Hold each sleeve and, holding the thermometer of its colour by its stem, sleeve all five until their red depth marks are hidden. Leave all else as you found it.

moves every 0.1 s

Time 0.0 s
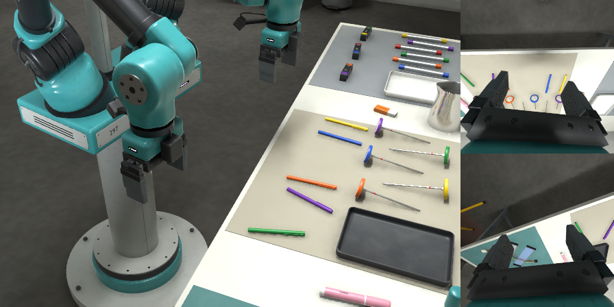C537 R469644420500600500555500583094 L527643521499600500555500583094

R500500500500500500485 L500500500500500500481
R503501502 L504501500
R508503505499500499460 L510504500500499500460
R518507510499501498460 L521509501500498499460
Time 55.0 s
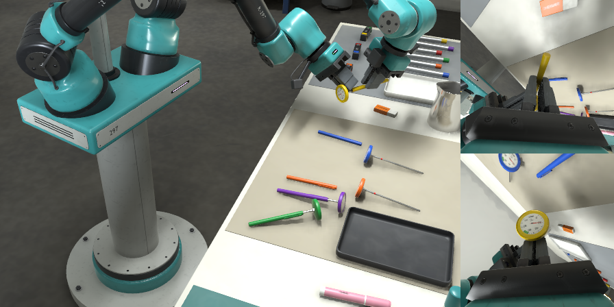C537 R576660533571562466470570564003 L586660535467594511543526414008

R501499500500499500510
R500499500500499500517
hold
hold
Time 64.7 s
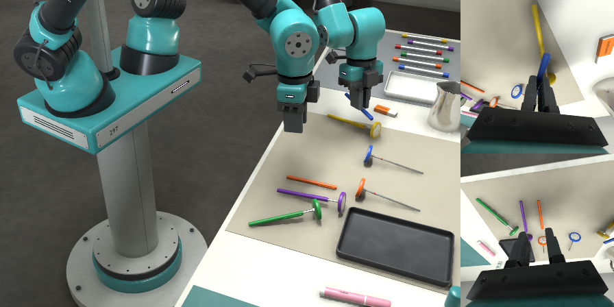C537 R534652477509600497531500595030 L580669525507599485593499537008

R508503502500500500497 L512495510501519501500
R517506504500500500493 L513494510501519501500
R527510507 L513494510501519501500
R537514510 L513494510500519501500
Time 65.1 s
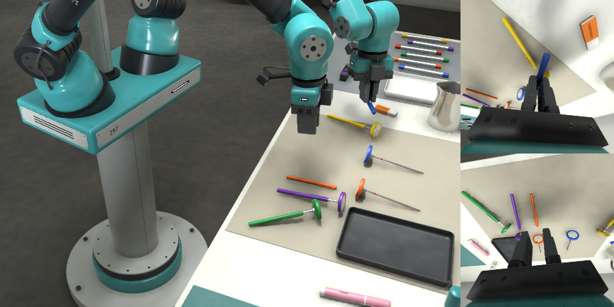C537 R542654478509600497531500595022 L585667529502599485599500512008

R542516511 L513494509500518502500
R544517511 L513494510500518502500
R544516511 L512494510499518501500
R543516512 L512494510499518501500
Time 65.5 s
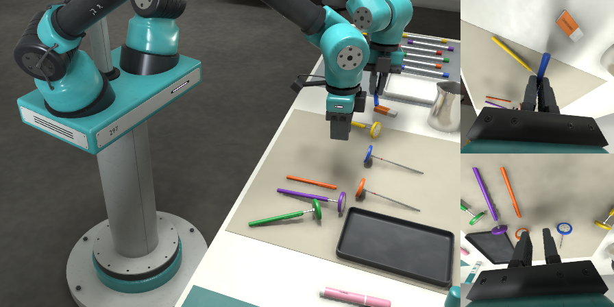C537 R563662484509600497531500595022 L591664534495599484598502480008

R545517512 L512494510499519501500
R543516510 L512493509498519501500
R542516510 L513494510498519501500
R537514510 L513494510498518501500
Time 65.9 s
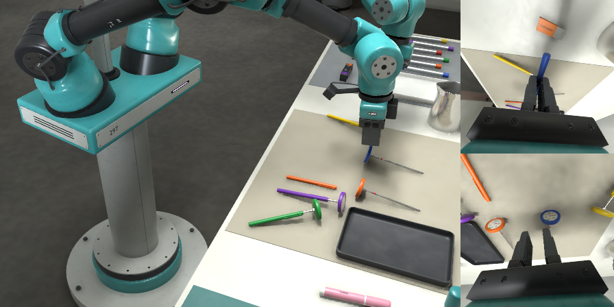C537 R582669489509600497531500595022 L597661538489598484588502453008

R531512508 L512494510497518501500
R522508505 L512493510497518501500
R513506503 L513493510497518501500
R507503502 L510494508498515501500
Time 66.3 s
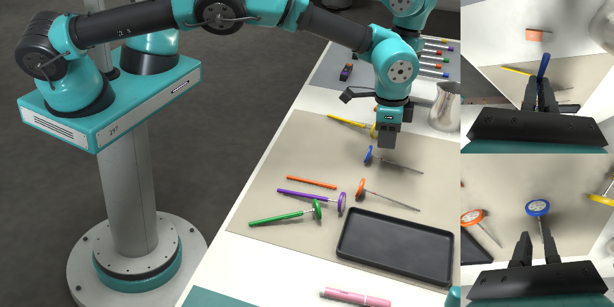C537 R590673491509600497531500595022 L602658542483597483572501431008

R503501501 L507497506498511500500
L504499503499507500500
L502499501
hold
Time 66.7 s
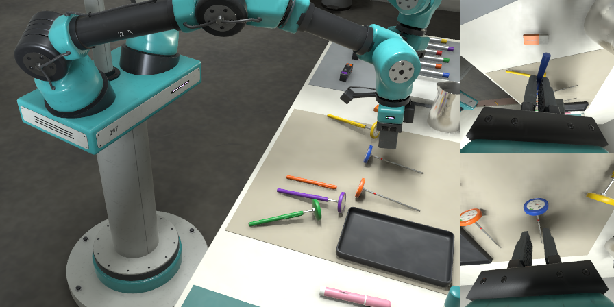C537 R590673491509600497531500595022 L604657543481597483566500425008

hold
hold
R500506500500501500500
R501513501500502500500
R501523502500503500500
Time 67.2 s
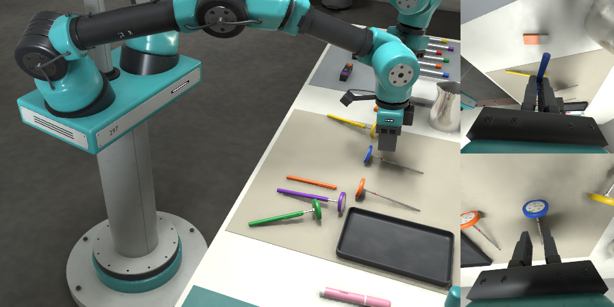C537 R591676491509600497532500595022 L604657543481597483566500425008

R501529502500503500500
R501528501500502500500
R501522501
R501514501
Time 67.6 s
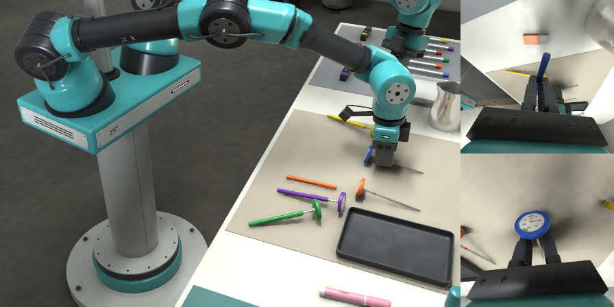C537 R591687492509600497535500593022 L604657543481597483566500425008

R500509500
R500503500
hold
hold
R500501500500500500492
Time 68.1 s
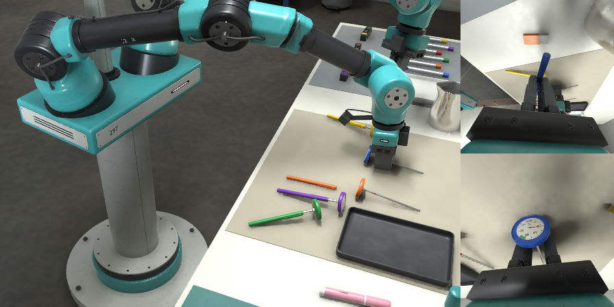C537 R591689492509600497535500594022 L604657543481597483566500425008

R500501500500500500478
hold
hold
hold
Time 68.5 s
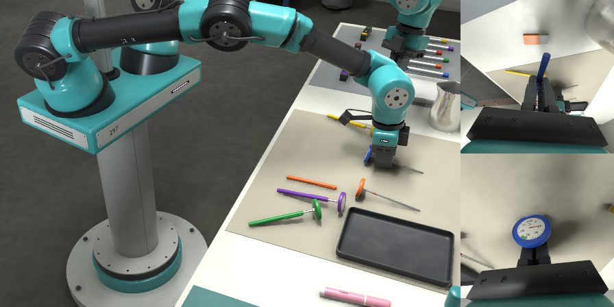C537 R591689492509600497535500594003 L604657543481597483566500425008

R500500500
R500494500500498500500
R500485500500496499500 L499500500
R498472501500492498500 L495501498500502500500
R494463503501488498500 L488502495500505500500
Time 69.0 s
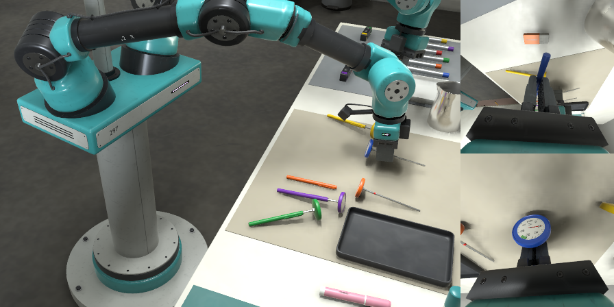C537 R591682492510599497529499596003 L603657543481597483565500424008

R484464508501485498500 L478504490500510500500
R474475513501483498500 L471505487500513500500
R468485516501482497500 L470505486500513500500
R466492516501482497500 L474504488500511500500
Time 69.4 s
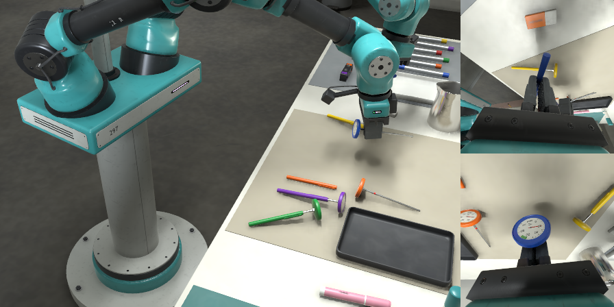C537 R583671496514599501508498600003 L593659538479597486553500415008

R467493516501483497500 L482503492500507500500
R467490516501482496500 L489502495500505500500
R467489516500482496500 L495501498
R467488515500483496500
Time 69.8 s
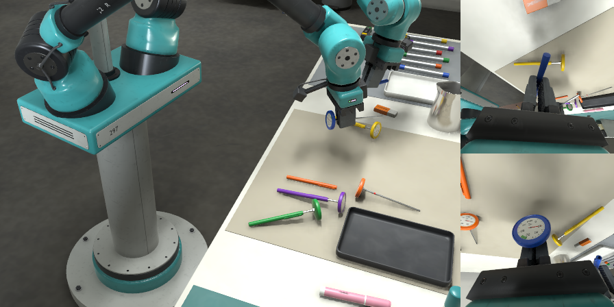C537 R566667504520598507477498597003 L586660535477597489544500410008

R470488515500484496500
R474490513500486497500
R482493509500490498500
R488496506500494499500
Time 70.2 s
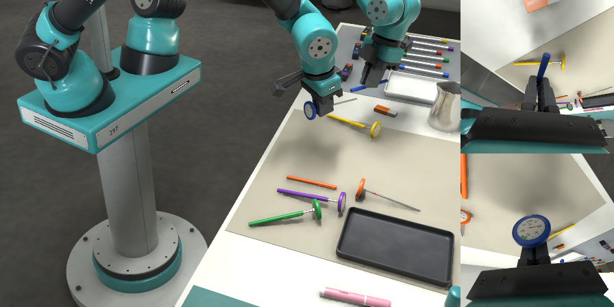C537 R555663510523597511457500590003 L586660535477597489544500410008

R495498503
hold
R500500499500500500500
hold
